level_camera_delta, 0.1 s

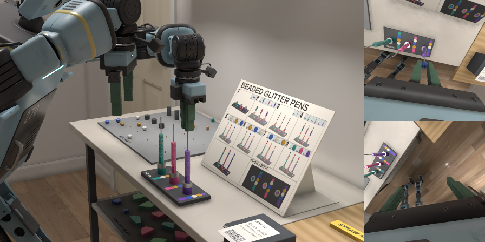R -132 321 1177, 0 100 0, -11 0 -99, 110. L 15 442 1388, 0 100 0, 48 0 -88, 15. Base. Camera 1454, 0 30 96, 100 0 0

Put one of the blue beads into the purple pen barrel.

R500500500 L500516500500500500497
